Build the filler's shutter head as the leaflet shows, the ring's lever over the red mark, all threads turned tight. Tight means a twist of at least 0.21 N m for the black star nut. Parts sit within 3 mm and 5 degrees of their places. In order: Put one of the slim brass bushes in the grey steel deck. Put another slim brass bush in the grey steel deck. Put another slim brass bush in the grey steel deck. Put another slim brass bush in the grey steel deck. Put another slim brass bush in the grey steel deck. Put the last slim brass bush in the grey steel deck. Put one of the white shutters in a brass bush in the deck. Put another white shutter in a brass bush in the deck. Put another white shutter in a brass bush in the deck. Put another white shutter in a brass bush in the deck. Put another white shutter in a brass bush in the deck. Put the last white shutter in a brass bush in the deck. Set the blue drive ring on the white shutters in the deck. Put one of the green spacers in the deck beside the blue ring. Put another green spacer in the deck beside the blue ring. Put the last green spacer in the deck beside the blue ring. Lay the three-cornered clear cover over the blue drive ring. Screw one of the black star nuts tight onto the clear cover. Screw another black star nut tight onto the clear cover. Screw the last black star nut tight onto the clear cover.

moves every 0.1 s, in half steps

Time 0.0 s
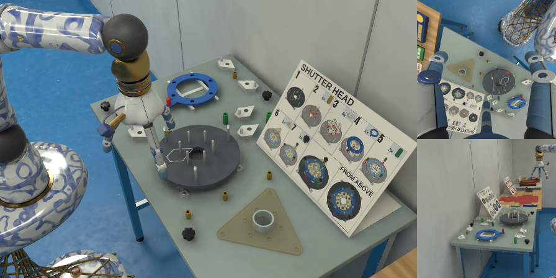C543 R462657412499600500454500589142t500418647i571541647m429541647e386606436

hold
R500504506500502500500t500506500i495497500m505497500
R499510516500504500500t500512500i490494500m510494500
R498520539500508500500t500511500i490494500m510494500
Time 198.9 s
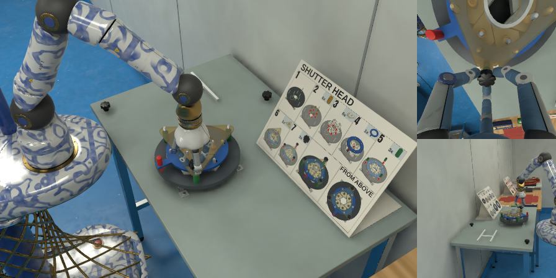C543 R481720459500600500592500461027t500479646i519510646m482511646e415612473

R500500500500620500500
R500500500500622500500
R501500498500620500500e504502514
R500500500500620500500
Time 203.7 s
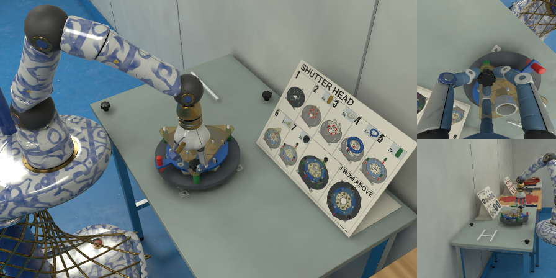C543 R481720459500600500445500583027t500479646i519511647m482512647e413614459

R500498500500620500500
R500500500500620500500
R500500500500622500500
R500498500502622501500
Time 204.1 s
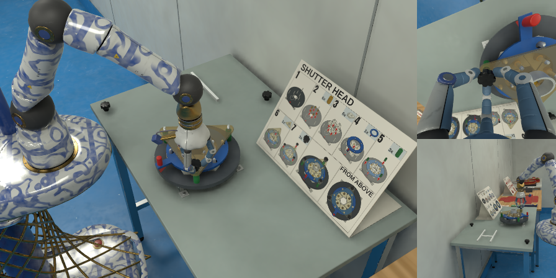C543 R481720459500600500540500592027t500478646i519510647m482511646e413613465

R498500499502622501500
R498500499500620500500
R500498500500620500500
R500498500500622500500
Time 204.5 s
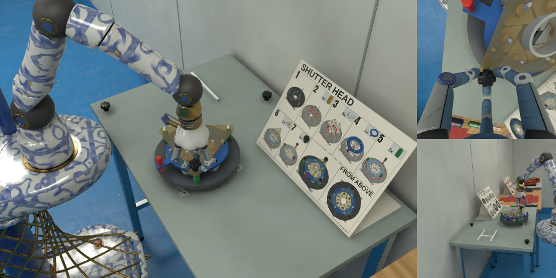C543 R481720459500600500596500527027t500478646i519511647m482511646e414612470

R500500500500620500500m513491493
R500500500500620500500
R500500500502620501500
R500500500502622501500e502500513
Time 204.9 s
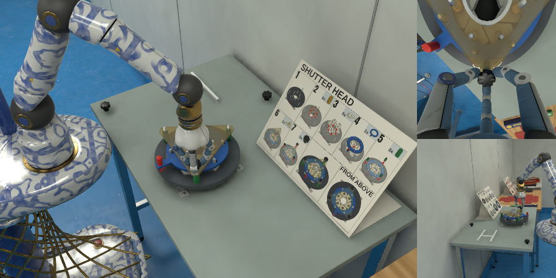C543 R481720459500600500582500442027t500478646i519510647m482511646e415612475

R500500500500622500500
R500500500500620500500
R500500500500620500500
R500500500500620500500i485493493m512491494
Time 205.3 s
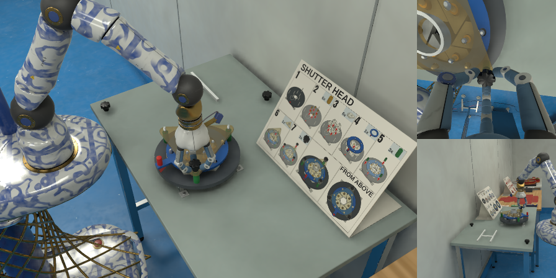C543 R481720459500600500506500400027t500478646i519510647m482511646e416613478

R500500500500620500500
R500500500500620500500
R500500500500620500500
R500500500500620500500
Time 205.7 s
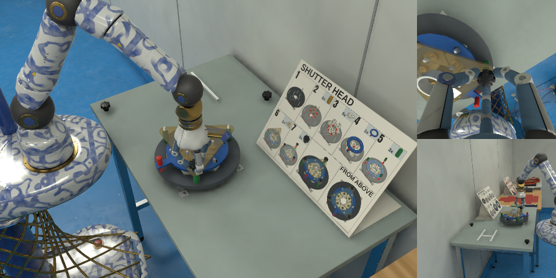C543 R481720459500600500427500432027t500478646i518511647m481510646e417613484

R500500500500622500500
R500500500500622500500
R500500500500612500500t500508497i489494495m510493495e505504518
R500500500500564500500t500503499i496498499m504498499
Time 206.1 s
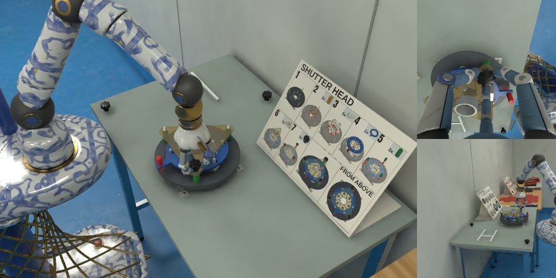C543 R481720459500600500401500512027t500478646i518511647m481510646e419614489

R500500500500508500500t500499500i501500500m499500500
R500500500500448500500t500499500i501501500m499500500
R500500500500404500500t500498500i502501500m499501500
R501500498500384500500t500498500m498502500
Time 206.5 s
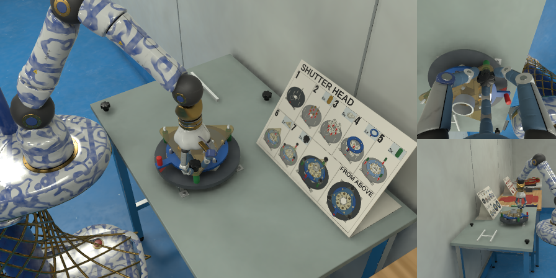C543 R481720459500600500401500485032t500476646i520512647m479511647e418614486

R500498500498378499500t500495500i506503500m495504500
R500498500498380499500t500495500i506503500m494504500
R500500500500380500500t500496500
R501500498500380500500
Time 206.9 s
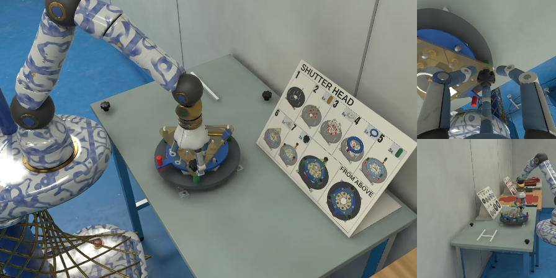C543 R481720459500600500449500414044t500470647i526515647m474515647e417613482

R501500498500380500500t500499500
R499500502500382500500t500499500
R500500500500380500500
R500498500500380500500
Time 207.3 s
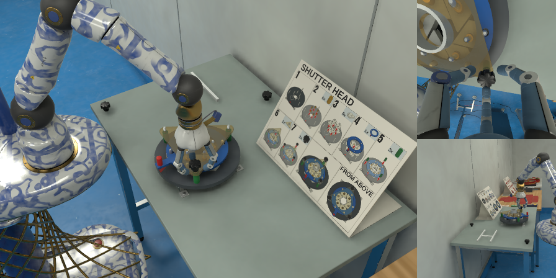C543 R481721459500600500524500403046t500469647i527515647m473515647e416613477

R500498500500382500500
R500500500500380500500
R500500500500378500500
R500500500500380500500
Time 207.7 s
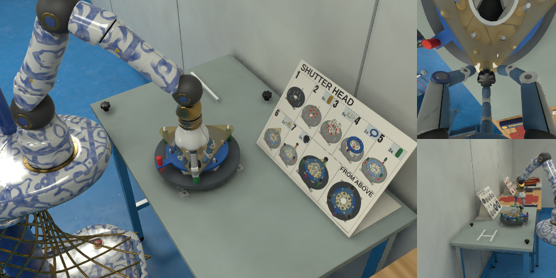C543 R481720459500600500594500467046t500469647i527515647m473515647e415612473

R500498500500380500500
R500498500500380500500
R500500500498382499500
R500500500498382499500
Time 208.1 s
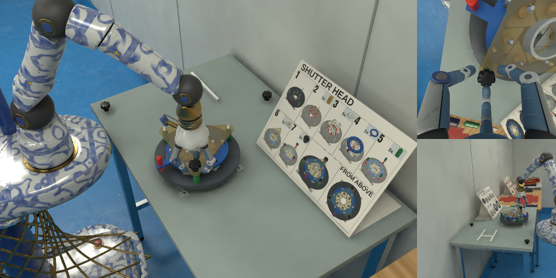C543 R481720459500600500586500552046t500469647i527515647m473515647e414613469

R500500500500380500500e495504471
R500500500500380500500
R498500499500380500500t500503500i496498499m503498499
R498500499498380499500t500505500i494497499m505497499
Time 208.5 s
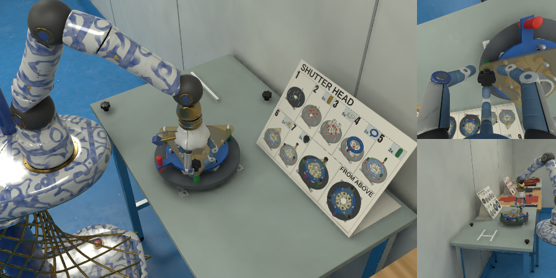C543 R481720459500600500525500597046t500469647i526515647m473515647e413613463

R500500500498380499500t500505500m505498500
R500500500500382500500t500505500i496497500m504498500
R500498500500388500500t500505500i496498500m504498500
R500500500500428500500t500505500i496498500m504498500
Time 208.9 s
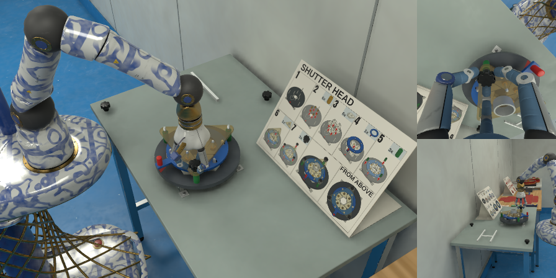C543 R481720459500600500441500581033t500476647i521512646m478513646e412614458

R500500500t500505500i496498500m504498500
Rt500502499i497497499m503499499
Rt500506497i492494496m509496496
R500500500500508500500t500510495i487491493m514493493
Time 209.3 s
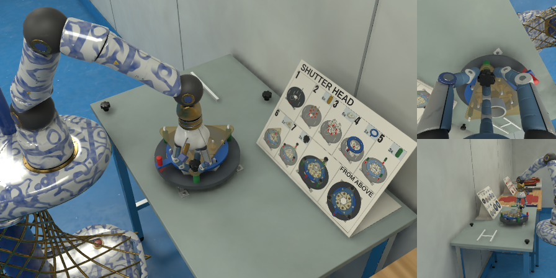C543 R481720459500600500426500567029t500478647i519512647m480511647e412615457

R500500500500548500500t500511495i487491493m514493493
R500500500500594500500
R500498500500618500500
R500498500500622500500m512492494
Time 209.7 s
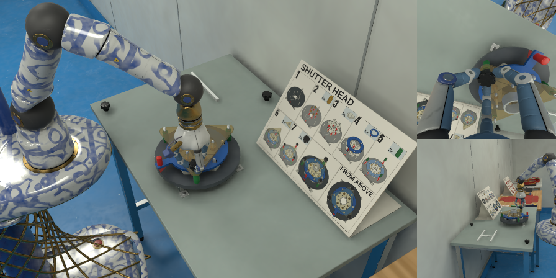C543 R481721459500600500463500593027t500479646i519510646m481512646e413614461

R500500500500620500500i486493493
R500500500500620500500
R500500500500622500500
R500500500502620501500
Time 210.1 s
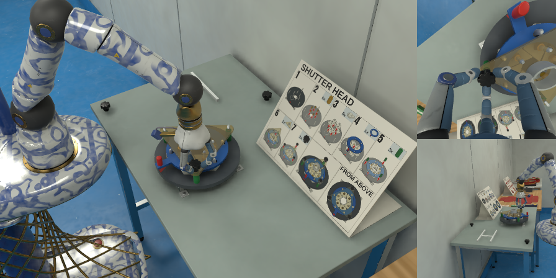C543 R481721459500600500558500581027t500479646i519511646m481511646e414613467

R500500500502622501500
R500498500500620500500
R500498500500622500500e501498515
R500500500500622500500
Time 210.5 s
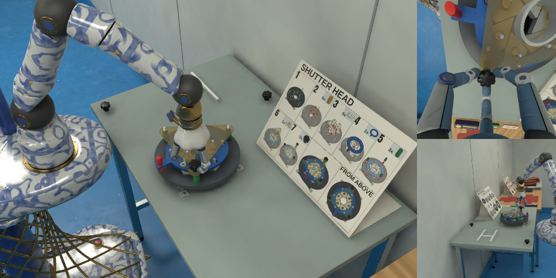C543 R481721459500600500599500517027t500479646i519511646m481511646e414613471

R501500498500620500500
R500500500500620500500
R500500500500622500500
R500500500500622500500
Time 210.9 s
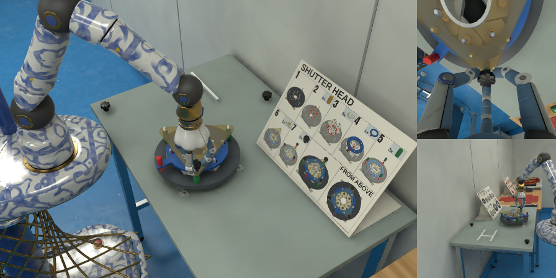C543 R481721459500600500567500426027t500479646i519511646m481511646e415613475

R501500498500622500500
R501500498500622500500
R500500500500620500500
R498500499500620500500
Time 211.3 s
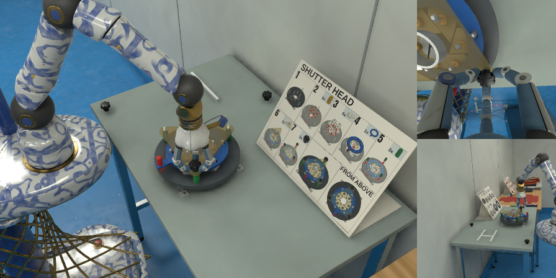C543 R481721459500600500484500401027t500478646i518511646m481511646e417613480

R498500499500622500500
R500500500500622500500
R500500500500620500500
R500500500500620500500e505504518
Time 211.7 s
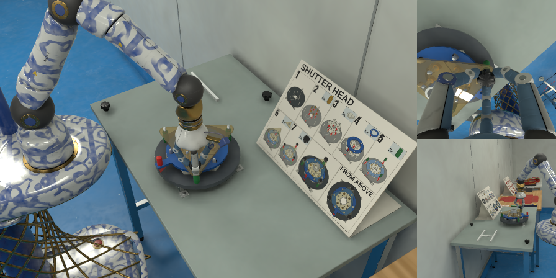C543 R481721459500600500413500450027t500478646i518511646m481511646e418614485

R500500500500622500500
R500500500500612500500t500508497i490495495m509495496
R500500500500566500500t500503499i496498499m503498499
R500500500500510500500t500499500i501500500m499500500
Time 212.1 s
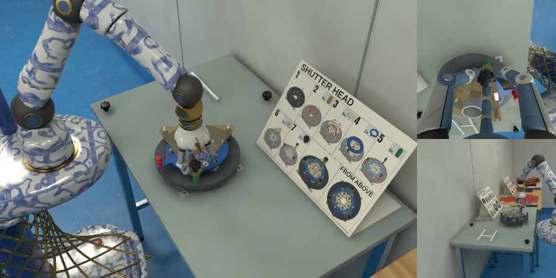C543 R481721459500600500402500521028t500478646i519511646m481511646e419615489

R498500499500450500500t500499500i501501500m499500500
R500500500500408500500t500498500i501501500m499501500
R500500500500390500500t500498500i502501500m498502500
R500498500498386499500t500494500i505503500m495503500
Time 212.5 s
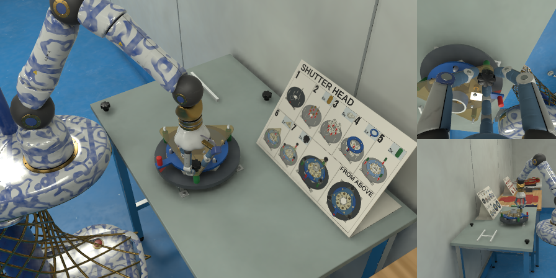C543 R481721459500600500403500476032t500476647i521512647m479512646e418614486

R500498500498386499500t500494500i506503500m495503500
R500498500500386500500
R500500500500388500500
R500500500500388500500t500499500m499501500
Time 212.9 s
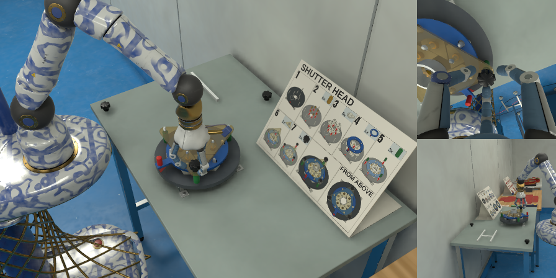C543 R481721459500600500453500412044t500470647i526515647m474515646e417613481

R500500500500388500500
R501500498500386500500
R500500500500388500500
R500498500500388500500
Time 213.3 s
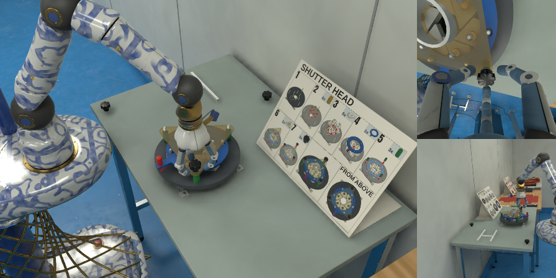C543 R481721459500600500542500409045t500469647i527515647m474516646e416613477

R500498500500386500500
R500500500500386500500
R500500500500388500500
R500500500500388500500
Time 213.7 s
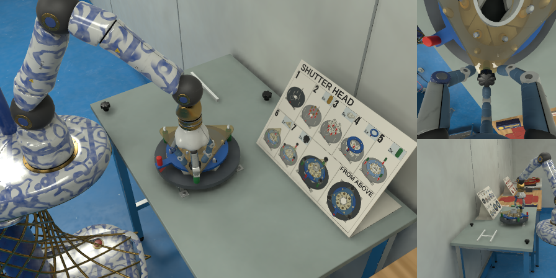C543 R481721459500600500596500471046t500469647i527515647m474516646e415613473

R500500500500388500500
R500500500498386499500e496500473
R500498500498386499500
R500498500500386500500
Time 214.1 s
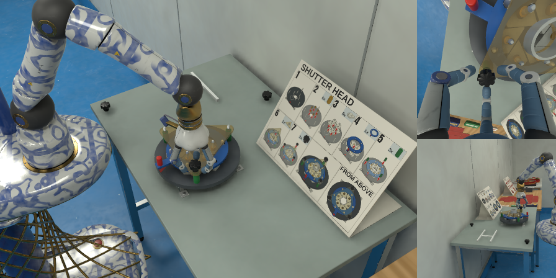C543 R481721459500600500591500542046t500469647i527515647m474516646e414613468

R500500500500386500500
R500500500500388500500t500503500i498499500m502499500
R498500499500388500500t500505500i496498500m504498500
R500500500498388499500t500505500i496498500
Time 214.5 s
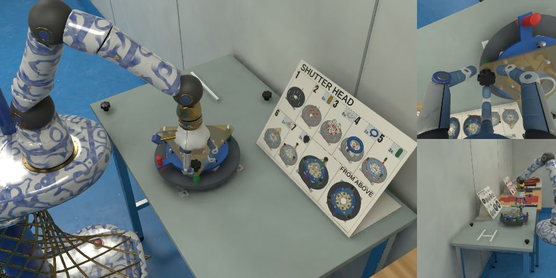C543 R481721459500600500520500598041t500472647i525514647m475515646e413613463

R500500500498388499500t500505500i496498500m504498500
R500500500500394500500t500505500i496498500m504497500
R501500498500432500500t500505500i496497500
R500500500t500499500i496497500m504497500
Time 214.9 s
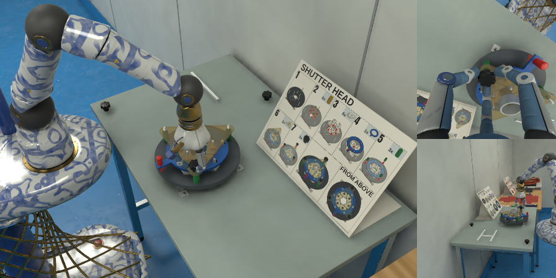C543 R481721459500600500455500589032t500477647i521512647m479512646e413614459

Rt500501500i499500500m501500500
Rt500505498i495497498m505497498
R500500500500508500500t500511496i488493494m512494494
R500500500500548500500t500518492i478487487m522488488
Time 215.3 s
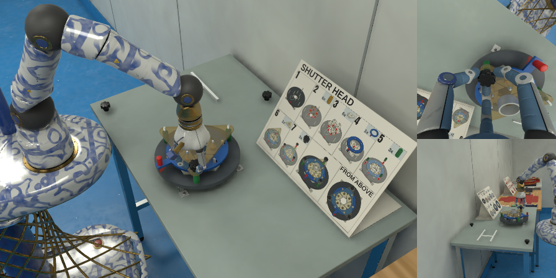C543 R481721459500600500452500588028t500478646i519511647m480511646e413614459

R500500500500590500500t500525487i470483479m530483480
R500498500502612501500t500524487i470483479
R498498499502616501500
R499498502500616500500
